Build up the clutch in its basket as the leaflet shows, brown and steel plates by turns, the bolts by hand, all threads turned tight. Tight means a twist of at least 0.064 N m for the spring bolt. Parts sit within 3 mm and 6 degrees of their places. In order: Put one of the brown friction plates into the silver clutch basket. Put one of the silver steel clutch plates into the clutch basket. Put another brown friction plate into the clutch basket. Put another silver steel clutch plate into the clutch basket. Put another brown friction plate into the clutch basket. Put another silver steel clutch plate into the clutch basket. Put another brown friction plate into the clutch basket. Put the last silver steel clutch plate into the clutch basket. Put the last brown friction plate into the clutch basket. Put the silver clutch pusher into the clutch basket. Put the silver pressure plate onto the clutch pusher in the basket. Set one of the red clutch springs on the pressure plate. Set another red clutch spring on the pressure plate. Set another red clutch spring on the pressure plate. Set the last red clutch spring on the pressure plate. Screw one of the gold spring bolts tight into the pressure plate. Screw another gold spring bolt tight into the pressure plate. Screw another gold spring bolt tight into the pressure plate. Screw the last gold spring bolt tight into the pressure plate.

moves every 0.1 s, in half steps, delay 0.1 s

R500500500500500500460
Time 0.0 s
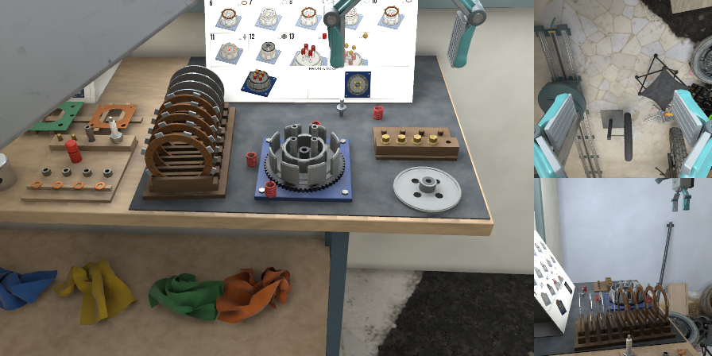C541 R528559357500600500600500491096e510508341

R494502498503504499460
R488504497507508500460
R477510492514518500460
R469518489522526503460
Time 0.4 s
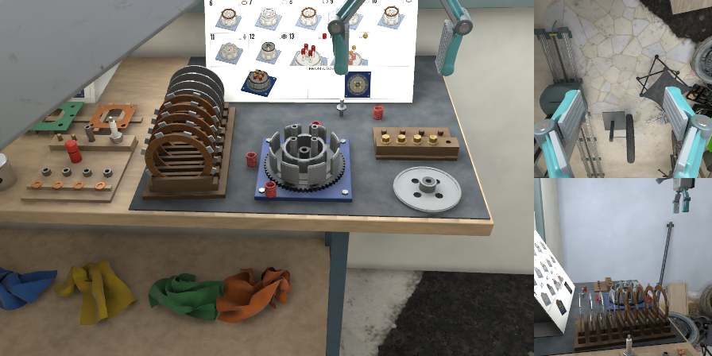C541 R527559357500600502599500489076e509509340

R461528486527534503464
R457536486531536504500
R453542483533538505500
R448546480533538508500
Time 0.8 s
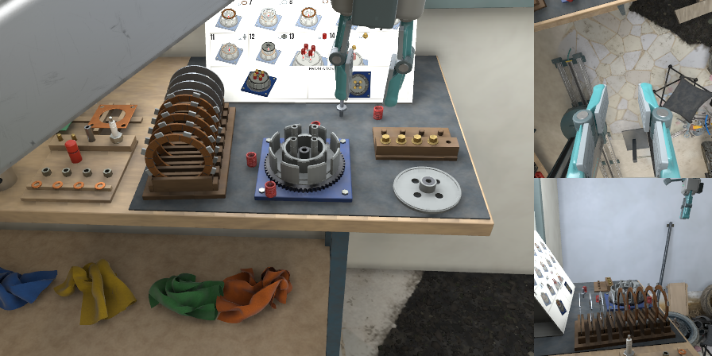C541 R520564355500599517596505471033e503513331

R445550478534538511500
R441554477533536512500
R437556475532536514500
R434558473533536515500
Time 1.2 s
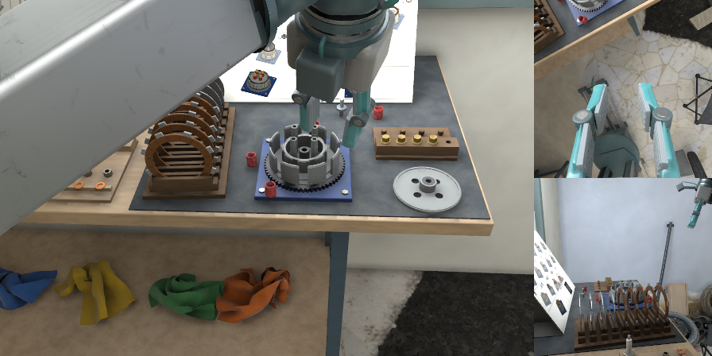C541 R511572351500594535587517453033e494523318

R433560470532536517500
R433560470534534518500
R432560469533534519500
R432560469533532522500
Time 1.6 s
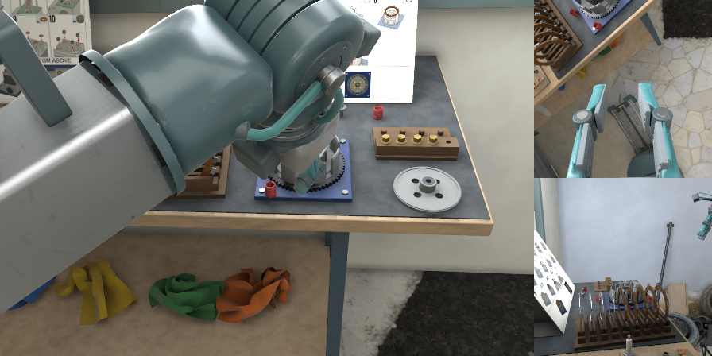C541 R500582347501585552573535442033e482536304

R430560468532530524500
R431558466532530524500
R433558467532528524500
R434556466533528527500
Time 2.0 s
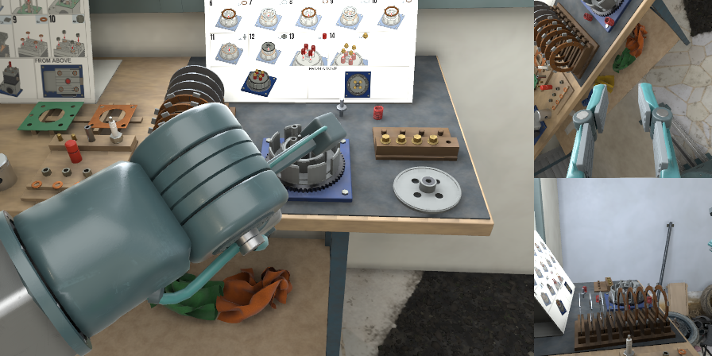C541 R489592342501574567557555438033e470550290

R436552467533526529500
R438550466533526529500
R440548467532524531500
R442546468532522531500
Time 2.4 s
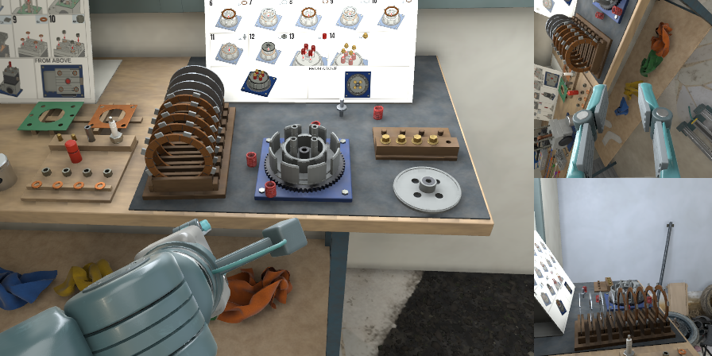C541 R478601336501560580537574444033e459564278

R445544471531520533500
R448540470533518534500
R451536472533518534500
R456534473533516534500
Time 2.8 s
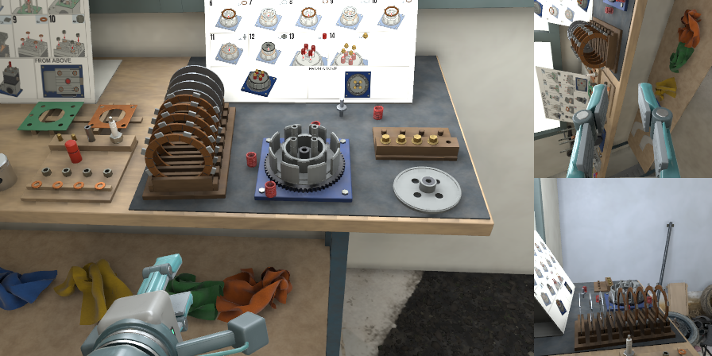C541 R469608331501544590515588456033e449577268

R459530475532514536500
R462528477533512537500
R467524481533510537500
R471520483532508538500
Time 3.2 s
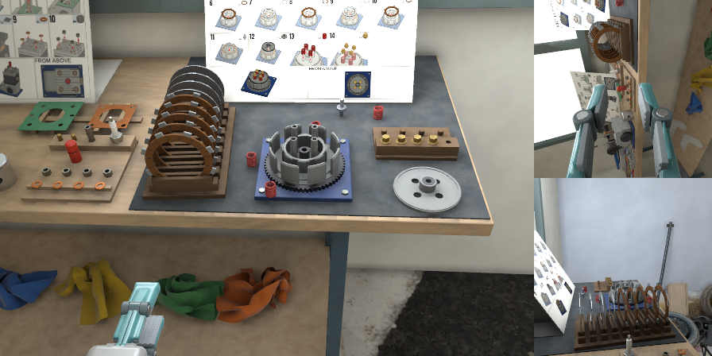C541 R462613327502527596493596473033e442589260

R474518485532506538500
R476516489532504538500
R481516492528504533500
R485514497523502527500
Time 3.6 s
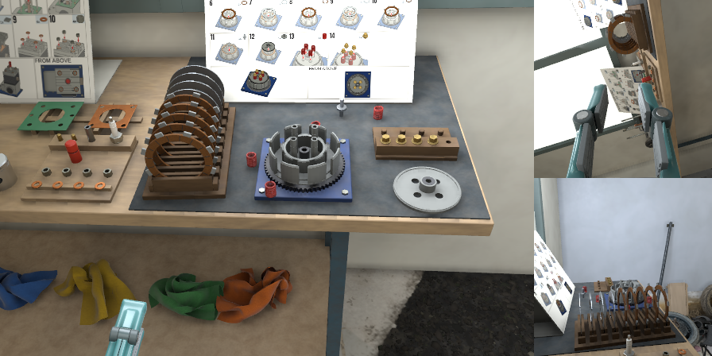C541 R458616325502509600472596492033e438599256

R491512499517500518500
hold
R499504502
hold
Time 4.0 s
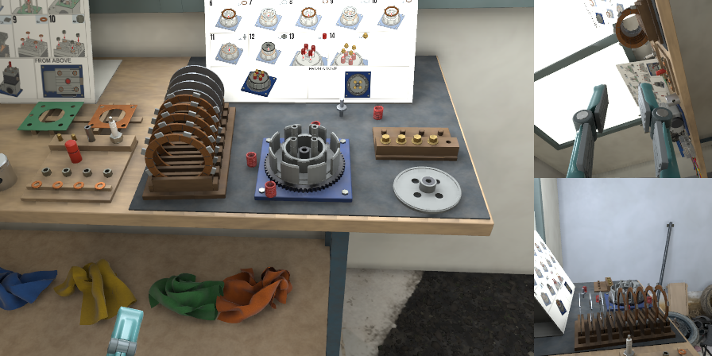C541 R456618324502500600462592501033e437606256

hold
hold
B501500500
B507500500
B519500500
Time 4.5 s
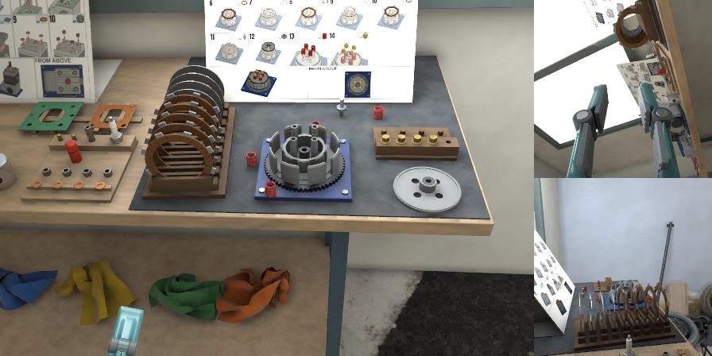C541 R456618325501500600462592501033e437606256

B533500500
B545500500
B555500501
B562500501
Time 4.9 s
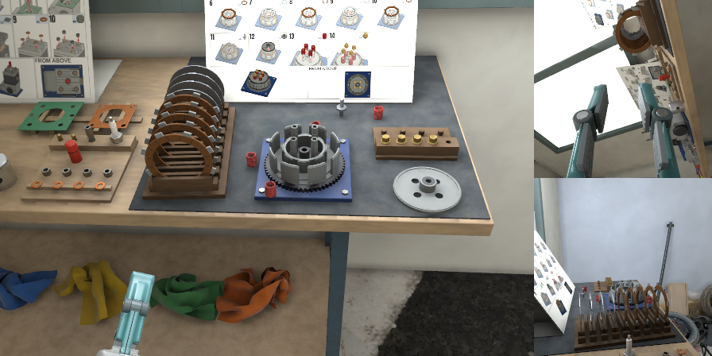C541 R458618339501500600462592501033e438606267

B567500501
B568500500
B566500500
B562500501
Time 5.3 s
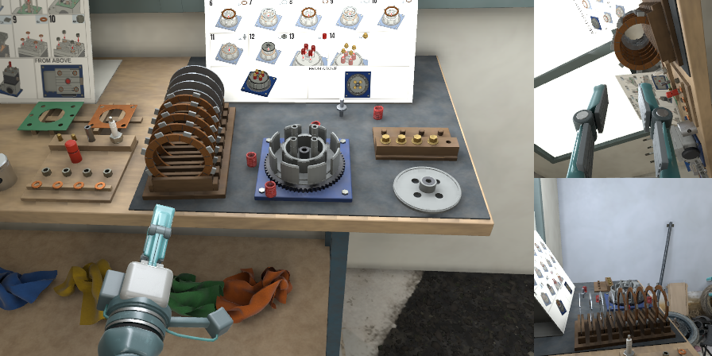C541 R460618366501500600462592501033e440606294

B555500501
B546500500
B534500500
B521500500
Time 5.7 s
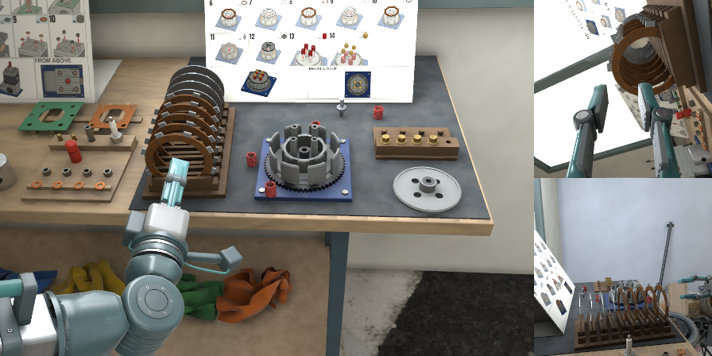C541 R462618388501500600462592500033e442606317

hold
hold
hold
hold
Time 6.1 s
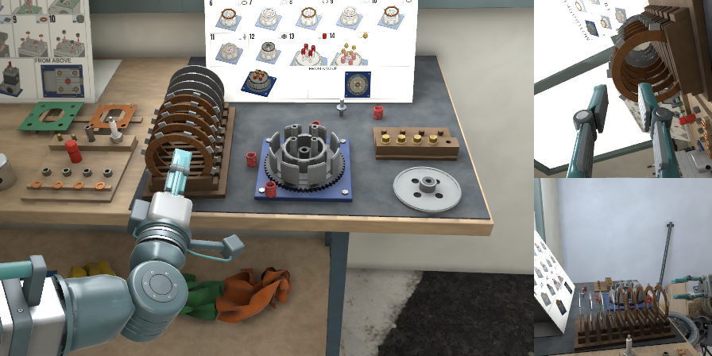C541 R462618391501500600462592501033e442606323

hold
hold
R501498503
R502496518
R506490535
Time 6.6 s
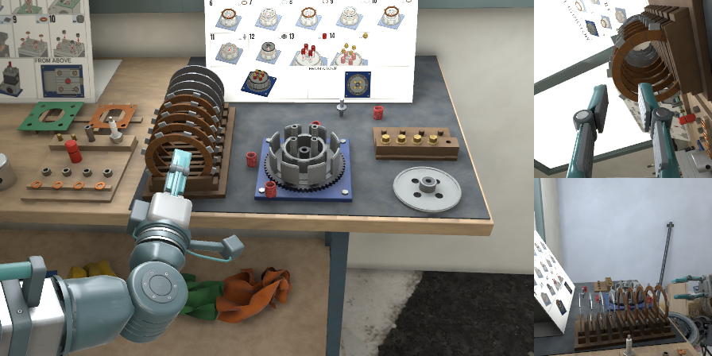C541 R462618391501500600462592501033e442606323

R508488549500502500500
R508486553
R507490550
R503494545
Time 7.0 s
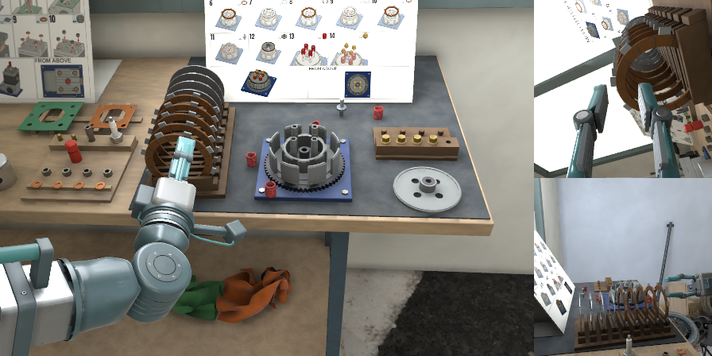C541 R463616398502500600462592501033e443605328

R501498534
R500500522
R501500510
hold
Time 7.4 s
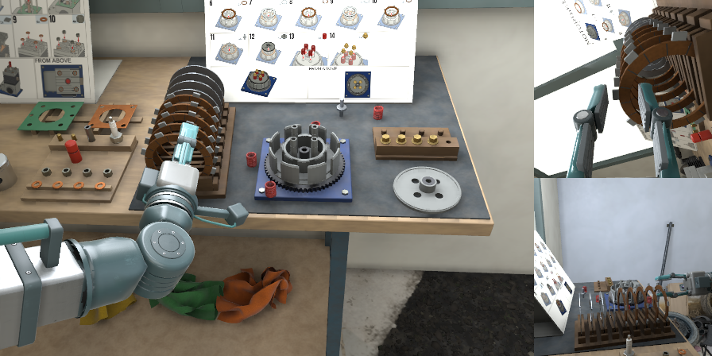C541 R463615404502500600462592501033e444605334

hold
R499500502500500500467
hold
R500500500
hold
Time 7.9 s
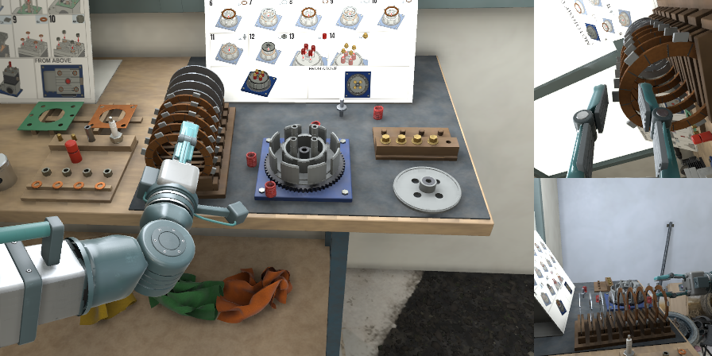C541 R463615405502500600462592501032e444605334

hold
hold
hold
hold
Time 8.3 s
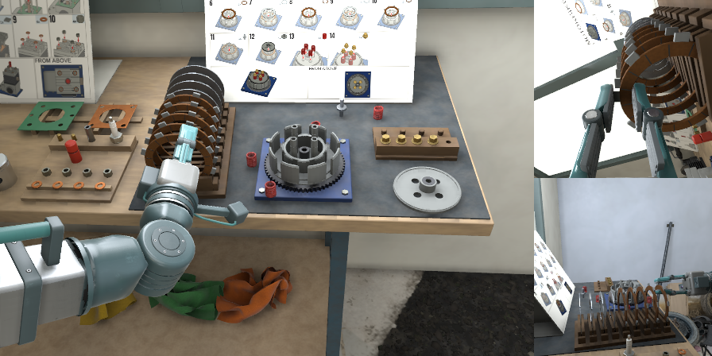C541 R463615405502500600462592501019e444605334

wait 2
R500476500
R500454500498500499500
R501440498494500498500
R504444498487500498500
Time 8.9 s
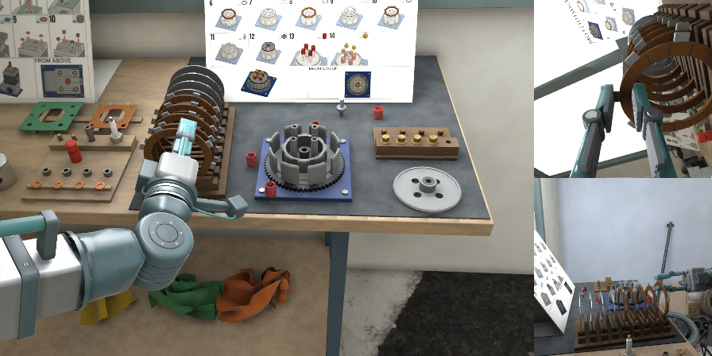C541 R463611405502500600462592500019e444602334

R508460498474500495500
R511474498466498494500
R517488499458498491500
R521494502455498492500
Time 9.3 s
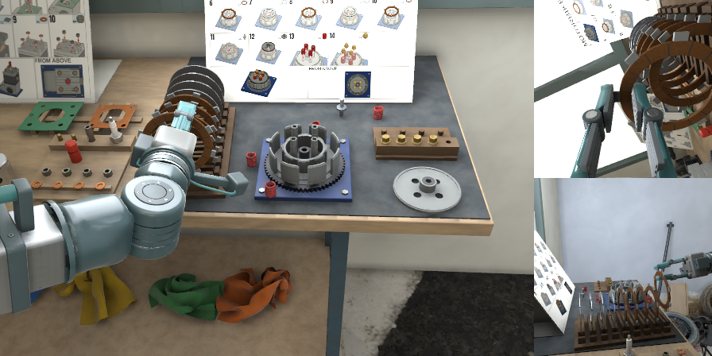C541 R464604405501515599464593487019e444591334

R528496504453498491500
R533498508453498491500
R540500512453498491500
R545504516454496493500
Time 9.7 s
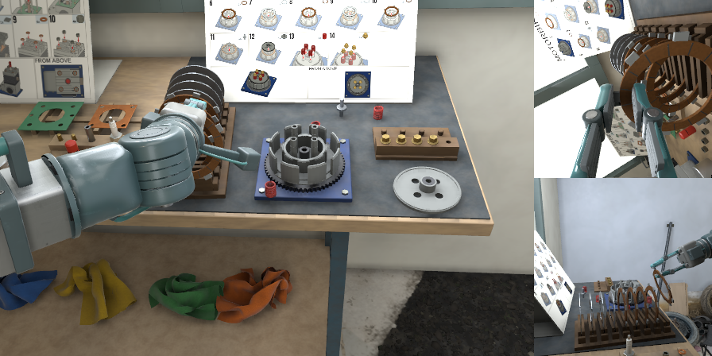C541 R469604405501540592470587462019e448579337

R549506521454496493500
R554508524454494493500
R559510527452494492500
R561510531452494492500
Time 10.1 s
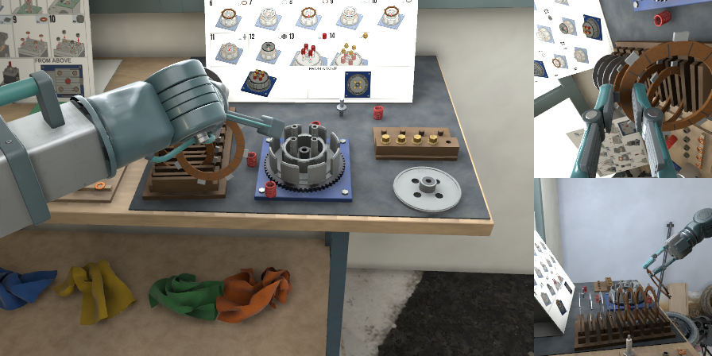C541 R477605409501562578474576440019e456569347

R565512536452494492500
R565514539453494495500
R568518543453492495500
R568520546455492496500
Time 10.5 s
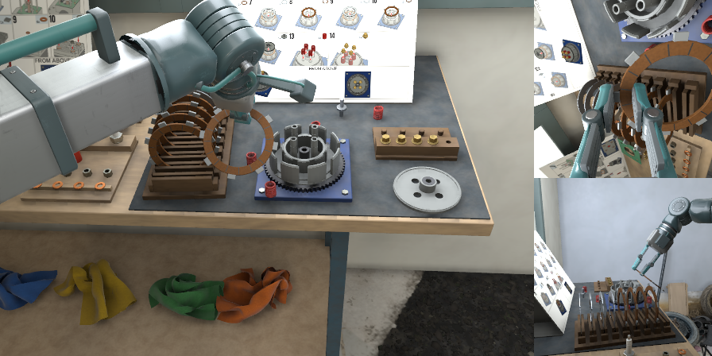C541 R488607415501581559479558421019e467562363

R567522547453490495500
R567522547453492498500
R563524547453490498500
R559526544453492498500
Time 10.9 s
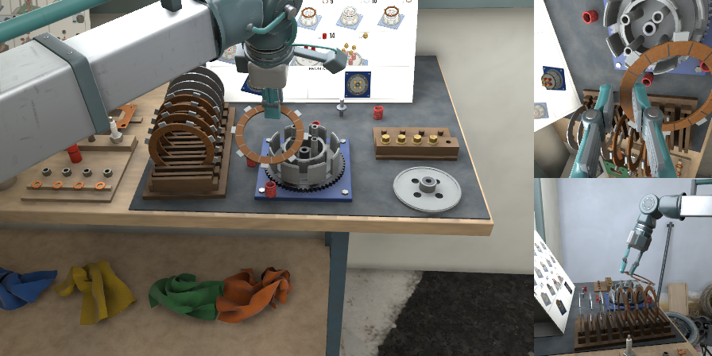C541 R499611422501594535485535408019e479558382

R554528541453490498500
R548528537455492499500
R539532531462492499500
R530534523471494500500
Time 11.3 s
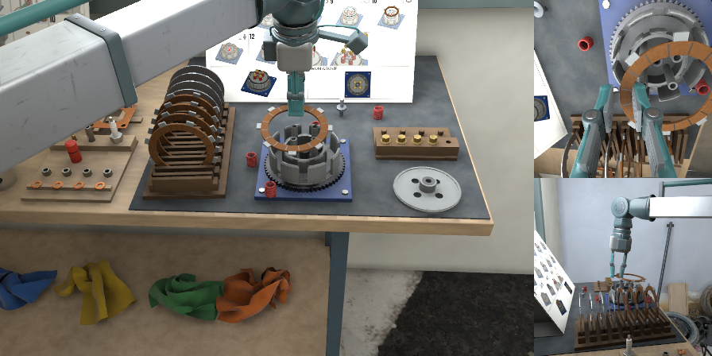C541 R508615429500600510490510401019e489559403

R517526514483496501500
hold
R502506501
hold
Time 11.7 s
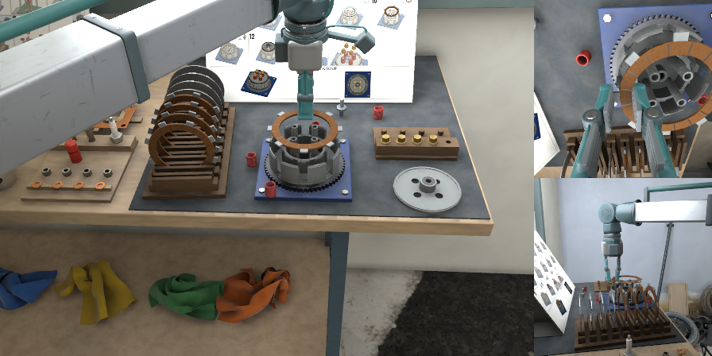C541 R511619432500600499492499400019e494562413

hold
hold
R500510500
R500522500
R500534500498502499500
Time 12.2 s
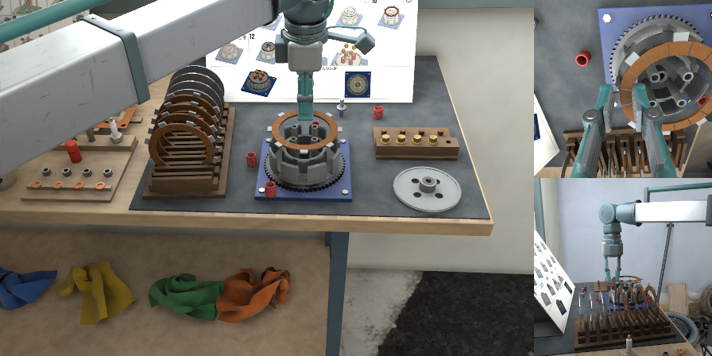C541 R511620431500600500492500400019e494563413

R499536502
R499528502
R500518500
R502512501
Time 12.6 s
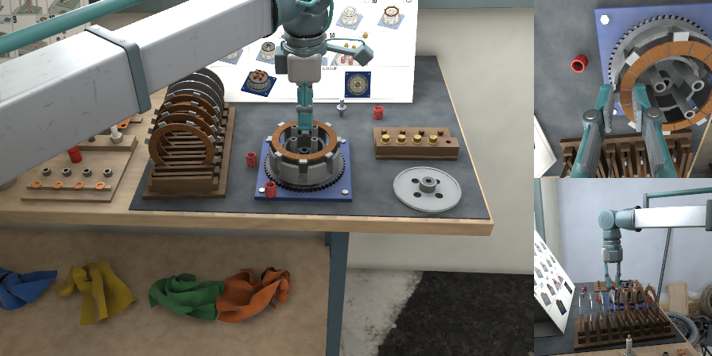C541 R511625432500600499491499400019e494567414

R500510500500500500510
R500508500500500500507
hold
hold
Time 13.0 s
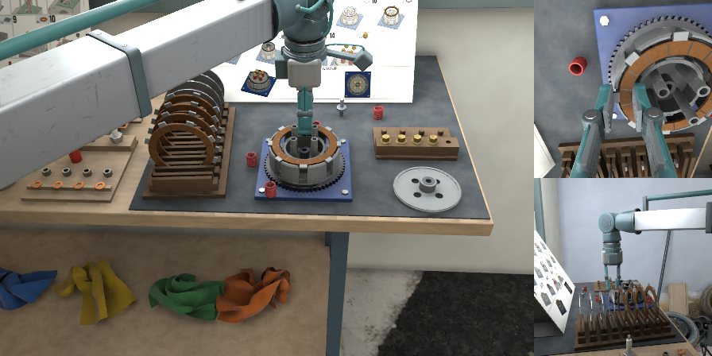C541 R511627432500600499491499400022e494569414

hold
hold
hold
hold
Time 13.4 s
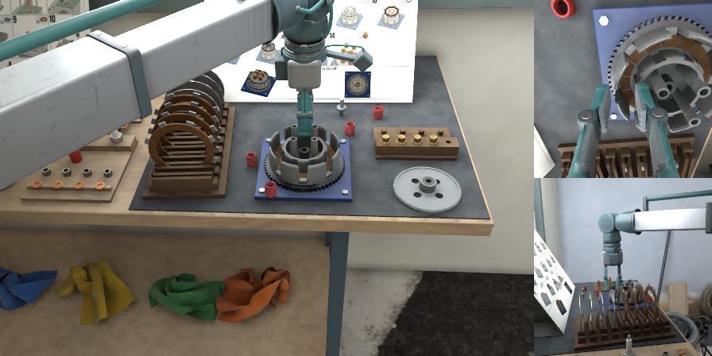C541 R511627432500600499491499400026e494569414

R500476500
R499452502500500500489
R491432503
R475430505
R446434512
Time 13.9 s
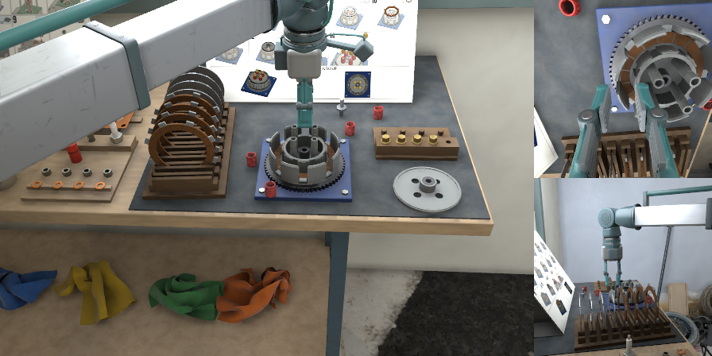C541 R510621432500600499491499400023e493564414

R417442519
R392450524499500504500
R381460527501498510500
R376468528502496516500
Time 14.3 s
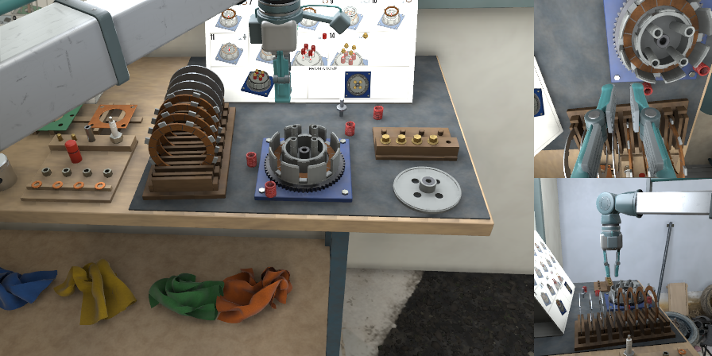C541 R499611434500600499491499400015e483555416

R375474529502494518500
R375482529501492520500
R379492527503492521500
R399504522503494521500
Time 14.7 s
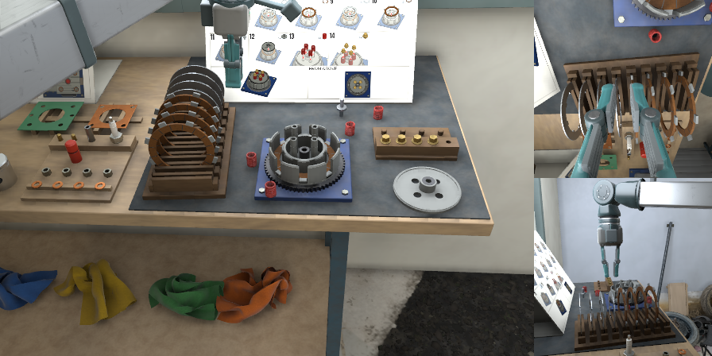C541 R478606439491600500494499400015e469551419

R422514515502496518500
R456516509
hold
R493504503501498503500
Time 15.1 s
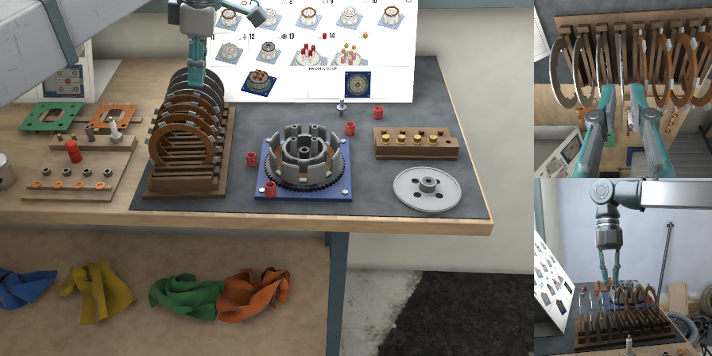C541 R464608442481598500497500400015e461553421

hold
hold
hold
R498508499
R496518499
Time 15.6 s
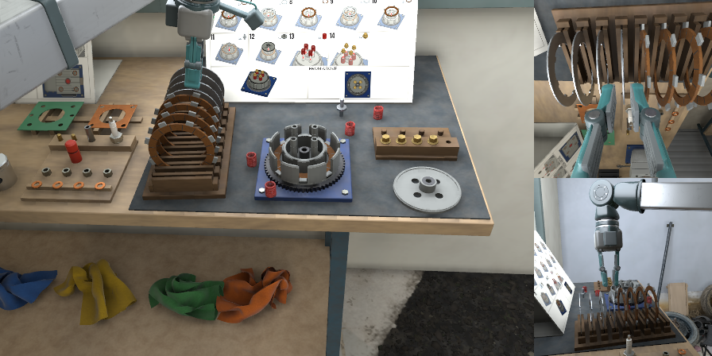C541 R463608442480598500498500400015e461554421

R496528499
R494530501
R496530499
R494528501
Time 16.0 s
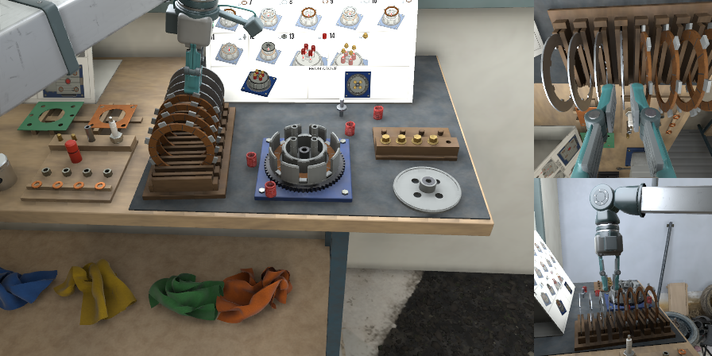C541 R463612442480598500498500400015e461557421

R496522499
R496516499
hold
hold
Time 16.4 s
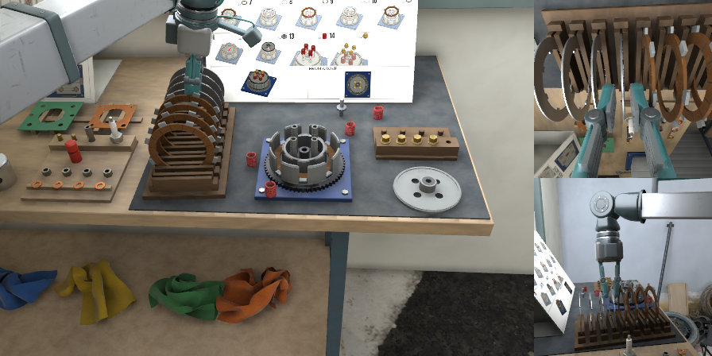C541 R462616442480598500498500400015e460560421

hold
R500500500501500498485
hold
hold
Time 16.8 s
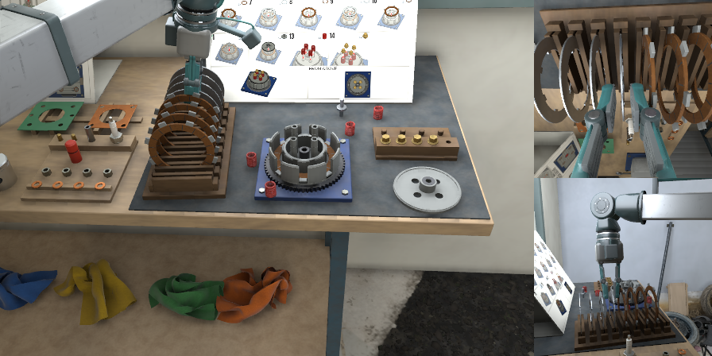C541 R462616442481598501498500400014e460561421

hold
hold
hold
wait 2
R502476501
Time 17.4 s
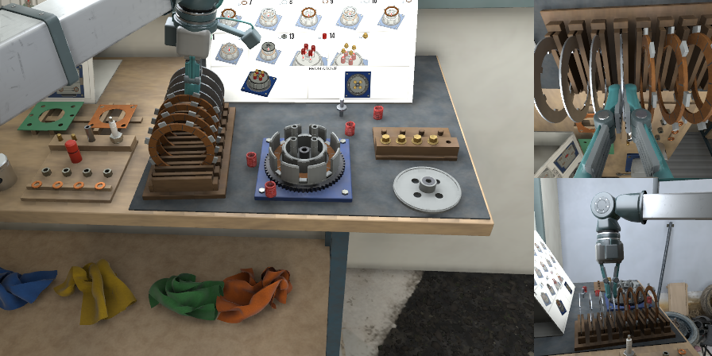C541 R462616442481598501498500400001e459560421

R502450501
R504434498503498502500
R504432493509498504500
R513440487523496506500
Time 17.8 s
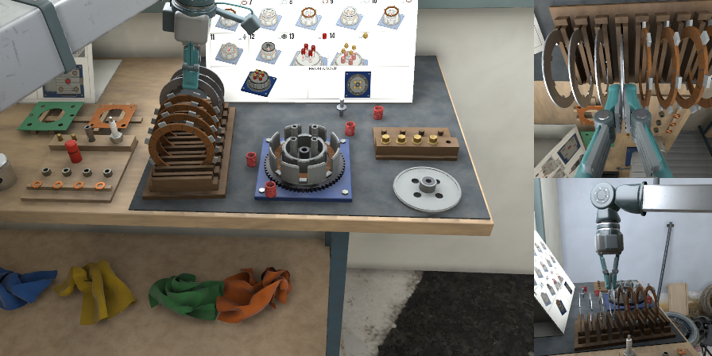C541 R462609442481598501498501400001e460555421

R521444483533494508500
R532448473542492509500
R541448467545492508500
R551450460549494506500
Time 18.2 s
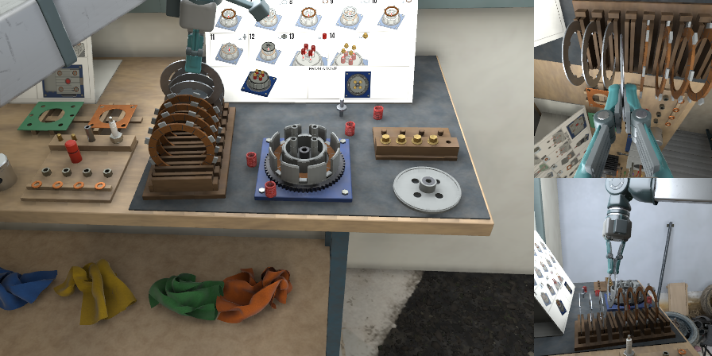C541 R466599439476595519502520402001e464548411

R559454455549494506500
R568464449550494504500
R574472446548494503500
R578486444548494503500
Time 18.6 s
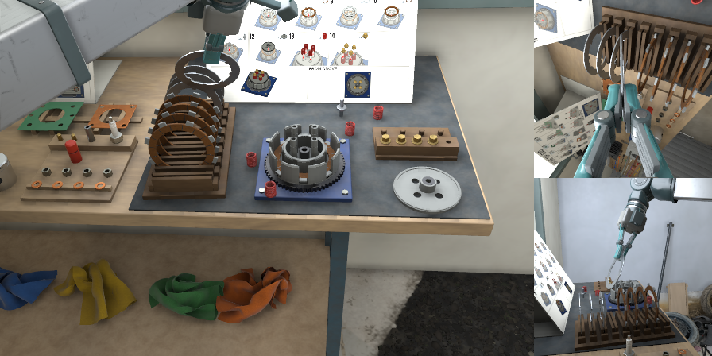C541 R475592432472586543504546411001e473546392

R582496442548494503500
R587512442549496502500
R589524442549498499500
R588538443549498499500
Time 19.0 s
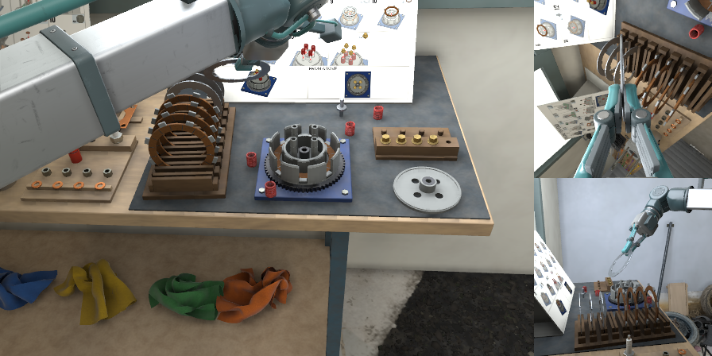C541 R489592422469570564506569428001e486552373

R587550445549498499500
R582564449549500499500
R576572455548500496500
R565582460548502496500
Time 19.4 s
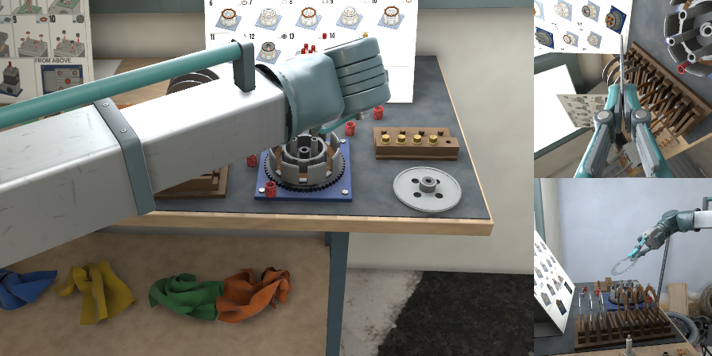C541 R503600413468550581506586450001e498568356

R555586467544502496500
R542584477536502497500
R527574484523502498500
R513550492
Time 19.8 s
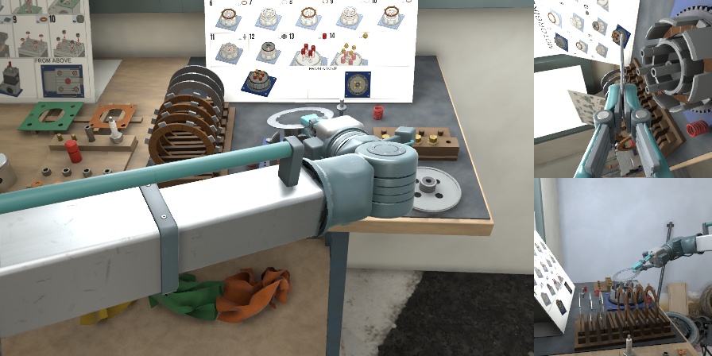C541 R512614408470529591508596472001e507590346

R505526496
hold
hold
R500500500
hold
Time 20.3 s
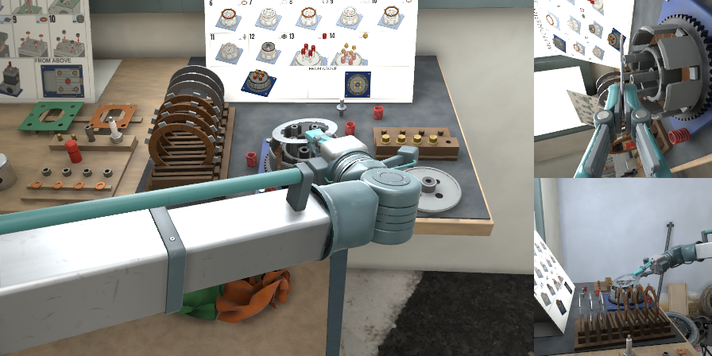C541 R513619407471527592508596475001e508598345

R500504500
R500510500502500501500
R500516500
R500518500
R500518500502500501500
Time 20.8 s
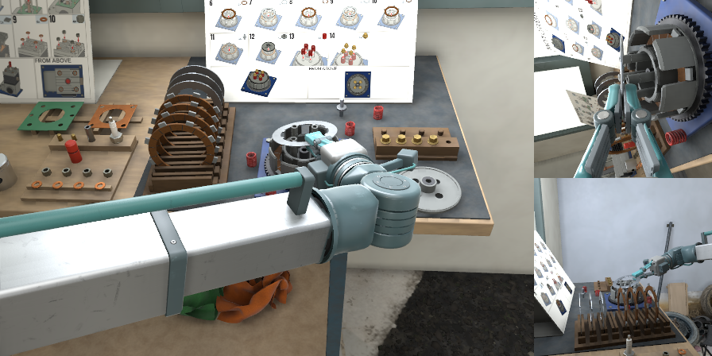C541 R513621407470526592508597475001e508600345

R500518500
R500518500
R500514500
R500510500500500500510
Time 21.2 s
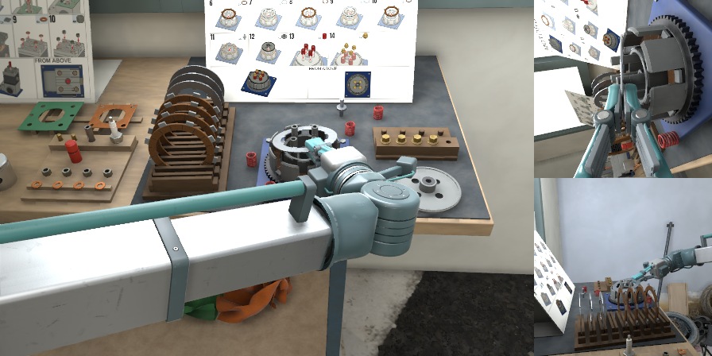C541 R513624407470525592507597476001e509603345

R500504500500500500507
R500502500
hold
hold
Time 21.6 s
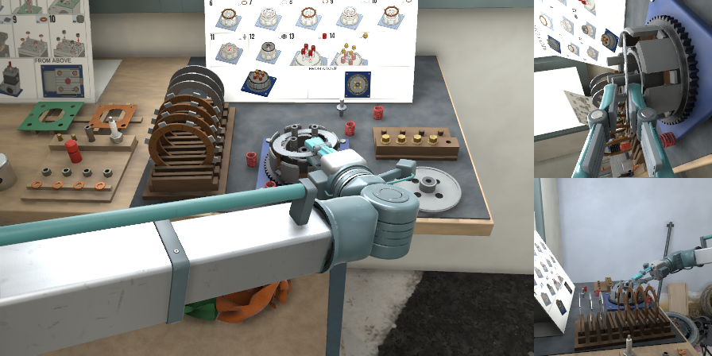C541 R513625407470525592507597476013e509604345

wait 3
R504498486
R509494472
R512490460
R513486458
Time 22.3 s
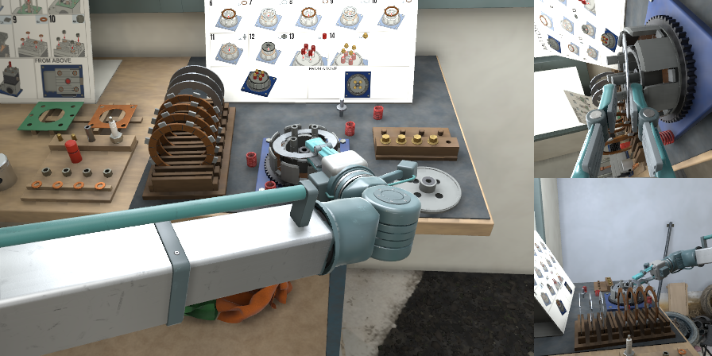C541 R514624406470525592507597476013e509603343

R512482465
R509480472
R504482483
hold
